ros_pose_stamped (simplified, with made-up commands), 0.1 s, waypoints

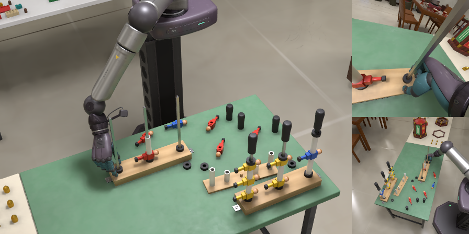R 508 -424 45, 15 27 -95, 87 -50 0, 28, tips 15 17 125, 15 75 125, 7 44 74, -10 40 66, -21 39 60. Base. Camera 1781 -709 1464, -68 28 -68, 41 91 -4
pose: {position: {x: 0.5077, y: -0.4237, z: 0.0453}, orientation: {x: -0.855, y: -0.494, z: -0.134, w: 0.078}}
gripper: {position: 0.0280}
thumb: {thumb_x: 0.0150, thumb_y: 0.0166, thumb_z: 0.1247}
index: {index_x: 0.0154, index_y: 0.0755, index_z: 0.1253}
middle: {middle_x: 0.0065, middle_y: 0.0436, middle_z: 0.0745}
ring: {ring_x: -0.0096, ring_y: 0.0402, ring_z: 0.0657}
little: {little_x: -0.0213, little_y: 0.0388, little_z: 0.0598}
base: {forward: 0.0000, left: 0.0000, turn_left: 0.000}

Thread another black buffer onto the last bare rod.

pose: {position: {x: 0.4995, y: -0.4419, z: 0.0853}, orientation: {x: -0.855, y: -0.494, z: -0.138, w: 0.079}}
gripper: {position: 0.0258}
thumb: {thumb_x: 0.0142, thumb_y: 0.0175, thumb_z: 0.1245}
index: {index_x: 0.0153, index_y: 0.0753, index_z: 0.1253}
middle: {middle_x: 0.0065, middle_y: 0.0437, middle_z: 0.0737}
ring: {ring_x: -0.0097, ring_y: 0.0400, ring_z: 0.0657}
little: {little_x: -0.0206, little_y: 0.0389, little_z: 0.0593}
base: {forward: -0.0002, left: 0.0004, turn_left: 0.000}
